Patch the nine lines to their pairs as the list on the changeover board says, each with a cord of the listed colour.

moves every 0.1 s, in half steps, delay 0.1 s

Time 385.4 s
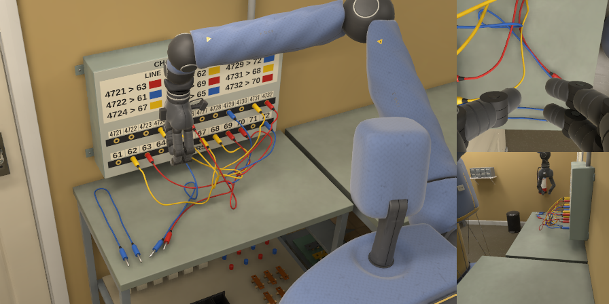C537 R467769596496600498555501417024t500476676i515522678m485523678e578652576

R451506438499424498500e440488463
R452504439500424500500e443486460
R450506438500424500500e442488456
R451512438500424500500e438492453
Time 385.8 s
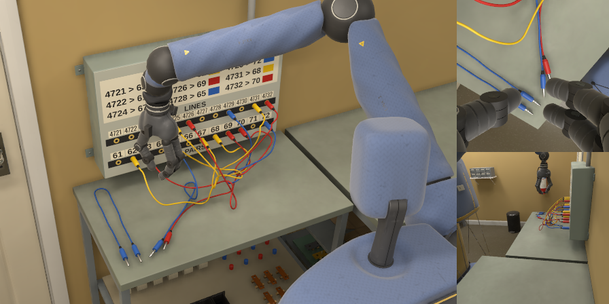C537 R456771583499600496592500462024t500476676i515522678m485523678e564648566

R451524438500424500500e437498456
R453552441501428502500e433514466
R457584446501436502500e431532478
R466600458498450501500e440558507
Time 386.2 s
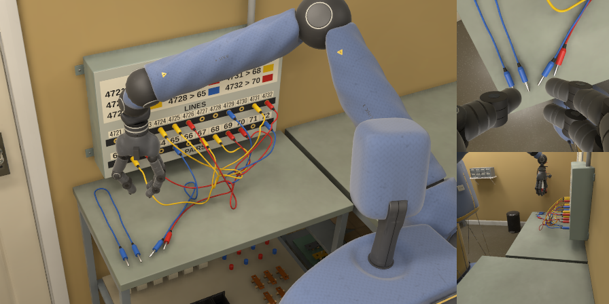C537 R446783570501600496599499516024t500476676i515522678m485523678e549650557

R475598469498464501500e452570526
R486578480501476502500e467558524
R492550486501486502500e480544521
R498520490501494502500e491526514
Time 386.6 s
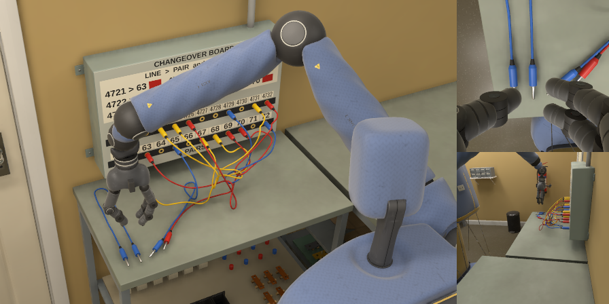C537 R442801566502600496593500536024t500476676i515522678m485523678e542661561

Re497514508
hold
R499498498500500500500
R499500498t500503500i500497500m500497500
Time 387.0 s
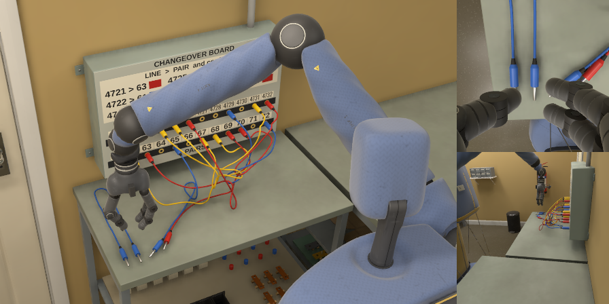C537 R442802565502600496593500537024t500476676i515522678m485523678e542662562

R500518496501498502500t500503499i500497499m500497499
R502540495503496503500t500502500i500497500m500497500
R504566494503494503500t500504499i500497499m500496499e490552530
R504582494504492505500t500500501i500499500m500499500e492574544
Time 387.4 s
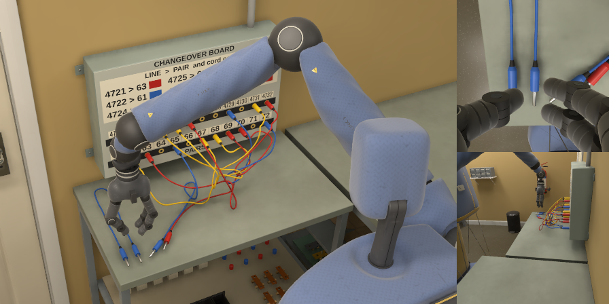C537 R442810565500600497592501540018t500479676i515519678m485519678e541668565

R503576497t500504499i500497499m500497499
R501554497501498502500t500499501i500501501m500501501
R500536496
R500522496
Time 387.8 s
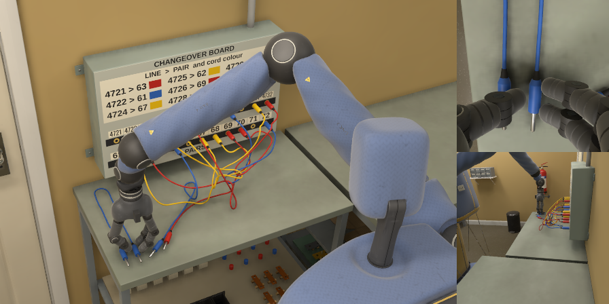C537 R442824564499600498591502542016t500480676i515519678m485519678e539678570

R501510497
Rt500504500i500496500m500496500
Rt500505500m500495500
Ri500496500
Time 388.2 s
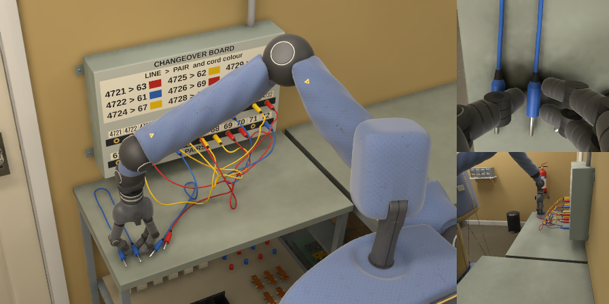C537 R443825564498600498591502542012t500482677i515517678m485516678e539678570

Rt500505500i500496500m500495500
Rt500503499i500499500m500499500
R501508497t500508497i500495498m500495498
Rt500513494i500491496m500491496
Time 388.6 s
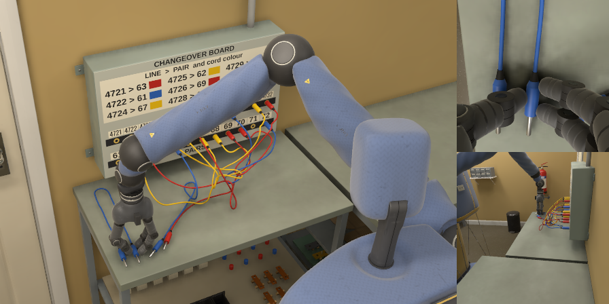C537 R443825564498600498591503542010t500483677i515515678m485515678e539678570

Rt500515494i500490496m500490496
Rt500514494i500490496m500490496
hold
hold
R501504497
R501502497
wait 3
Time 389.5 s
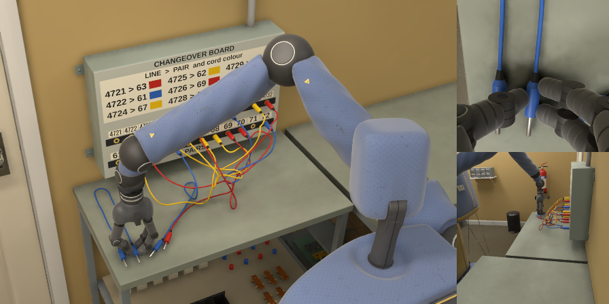C537 R443825564498600498591502542008t500484676i515515677m485514677e539678570

R501492497t500515494i500489496m500489496
R499480496501500497500
R489470494503500497500
R478470489e481502486
R466480485502500499500e477524496
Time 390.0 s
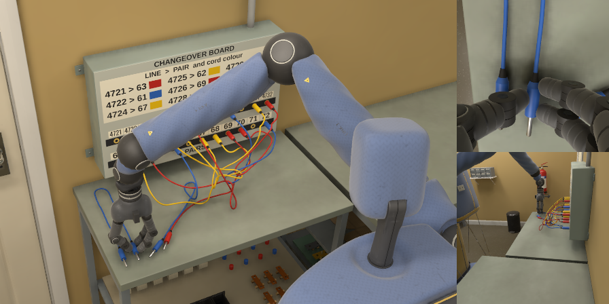C537 R441821564500600499591501542007t500485676i515515677m485514678e537676568

R459494484502502499500e468530491
R468506485e469524487
R481508490t500511496i500491497m500491497e482518492
R493504494t500504499i500497499m500497499
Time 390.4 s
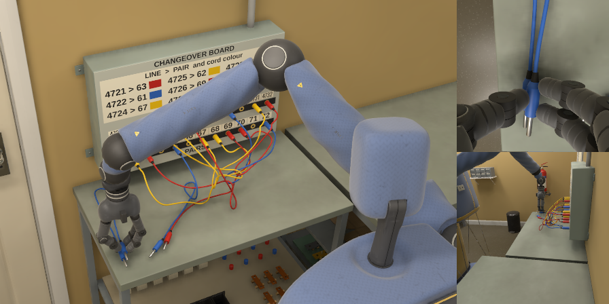C537 R434820561500600500591500541007t500485676i515515677m485514678e532680566

Rt500499500i500501500m500501500
Rt500498500i500502500m500502500
Rt500497500i500503500m500503500
R499498498
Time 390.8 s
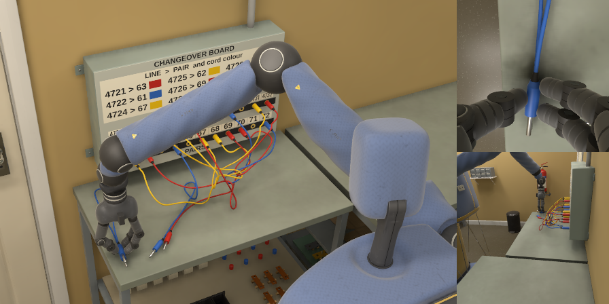C537 R434821561500600500591500541012t500482677i515517678m485516678e532681566

hold
Rm500501500
Rt500499500m500501500
R500502500492498497500m500501500
